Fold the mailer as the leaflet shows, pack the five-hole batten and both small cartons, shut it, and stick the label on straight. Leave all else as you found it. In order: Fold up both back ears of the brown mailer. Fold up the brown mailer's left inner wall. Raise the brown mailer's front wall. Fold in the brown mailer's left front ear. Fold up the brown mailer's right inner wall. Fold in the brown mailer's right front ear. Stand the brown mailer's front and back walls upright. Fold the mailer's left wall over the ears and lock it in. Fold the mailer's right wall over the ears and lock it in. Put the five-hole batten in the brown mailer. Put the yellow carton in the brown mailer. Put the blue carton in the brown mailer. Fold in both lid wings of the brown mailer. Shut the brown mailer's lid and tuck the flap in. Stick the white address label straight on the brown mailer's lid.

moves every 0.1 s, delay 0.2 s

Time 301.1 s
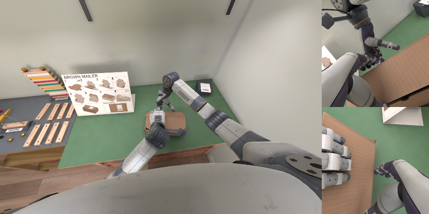C554 R509649352535584459422550537096t515488623i522598626m504606625r488607621l472604602e566608305 L499637322500597524501524403096t517507623i521395624m504393626r488393622l472396602e442634240 E491554

R502500500i500502499 Lt499502500
hold
hold
Ri500503499
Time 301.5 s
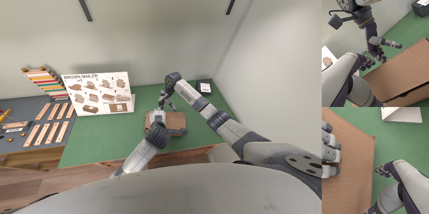C554 R511649352535584459422550538096t515488623i521604625m504606625r488607621l472604602e568608305 L499634320500598521501521402096t516512623i521395624m504393626r488393622l472396602e444634240 E491554

R501501500 L500500502
R503501498501500501500 L501498504500502500500
R507501497501499503500 L502495508501503500500
R509501496502498505500 L502493513502504500500
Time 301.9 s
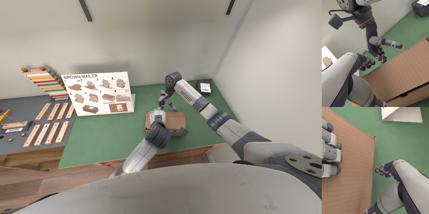C554 R511649352535584459422550538096t515488623i521604625m504606625r488607621l472604602e568608305 L500634320500598521501521402096t515512623i521395624m504393626r488393622l472396602e444634240 E491554

R509502496502498505500 L503493515502504500500
R506502497501498504500 L502497514502503500500
R503501499500498502500 L501501511
R500500500500499501500 L499506507
